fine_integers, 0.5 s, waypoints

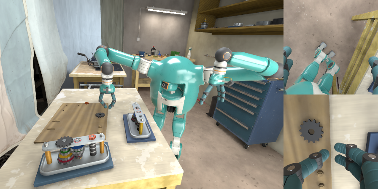R 428 -355 90, 1 0 -100, -49 87 0, 8, tips 0 -11 146, 12 14 147, -12 14 147. L 358 231 218, 0 0 -100, 69 -73 0, 126, tips 0 75 145, 12 -74 147, -12 -74 147. Base. Camera 1170 75 503, -90 -26 -36, -30 95 7
42804,-35548,8989,-7870,30311,-35,819,0,-1114,14571,1151,1417,14676,-1152,1414,14670,35833,23077,21757,-29156,-11582,-30,12610,0,7513,14545,1152,-7407,14654,-1151,-7407,14654,0,0,0

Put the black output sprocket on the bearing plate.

42755,-40873,4912,-6051,30755,-17,4460,0,-3094,14573,1151,3020,14680,-1152,3093,14675,35828,23070,21754,-29154,-11583,-30,12610,0,7513,14545,1152,-7407,14654,-1152,-7407,14654,-3,-1,0
